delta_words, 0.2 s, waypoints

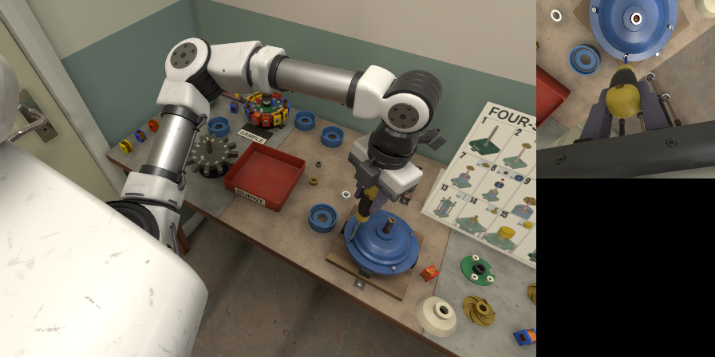R 187 471 332, 0 100 0, 52 0 -85, 30. Base. Camera 1499, 0 77 63, 100 1 0

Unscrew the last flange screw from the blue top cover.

R down 3 near 1 ccw 31 tipleft 1 close 10 B500500500
